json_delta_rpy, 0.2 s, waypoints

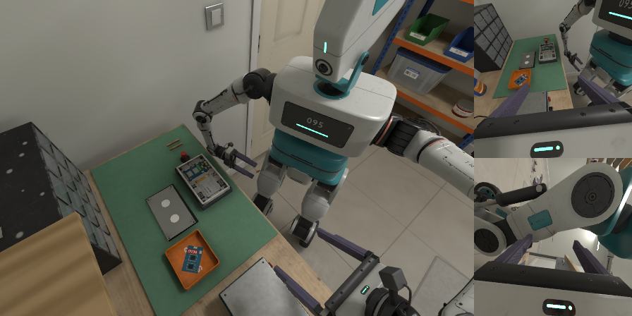R 61 -225 636, 1 100 -9, 0 9 100, 108. L 481 115 1099, -29 -76 -58, -94 35 0, 128. Base. Camera 680 64 1648, -51 -32 -80, -53 85 0

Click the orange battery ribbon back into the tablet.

{"right": {"position": {"x": 0.3, "y": 3.1, "z": 0.0}}, "left": {"position": {"x": 0.3, "y": -0.1, "z": -0.2}, "rotation": {"roll": 0.0, "pitch": 0.1, "yaw": -0.1}}, "base": {"forward": 0.1, "left": 0.0, "turn_left": 0.0}}
